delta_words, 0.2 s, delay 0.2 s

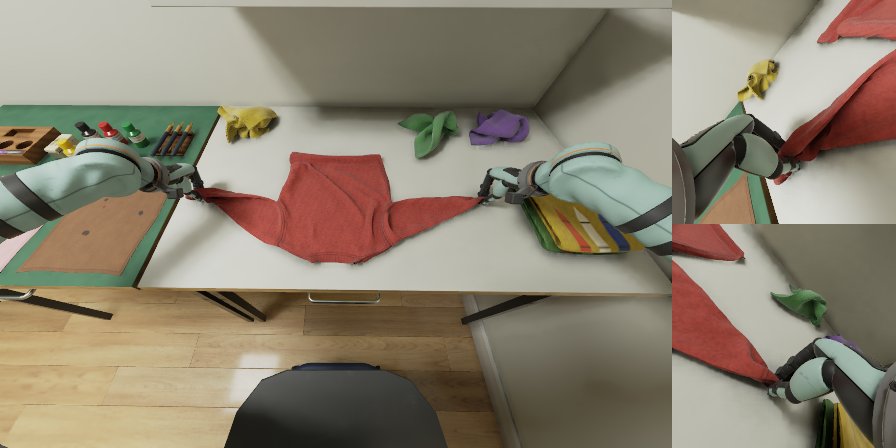R 360 428 347, 0 100 0, -11 0 99, 0, tips 13 29 105, 18 42 106, 3 42 106. L -337 428 359, 0 100 0, -9 0 -100, 0, tips 13 -30 105, 18 -43 106, 3 -38 105. Base. Head 0 41. Camera 1223, 0 84 54, 100 0 0

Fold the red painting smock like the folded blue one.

R right 1 up 16 away 29 ccw 2 close 1t507545471i496472482m502483490 L left 6 up 15 away 25 cw 2t507456471i496528482m502514490 B500500500 E500500
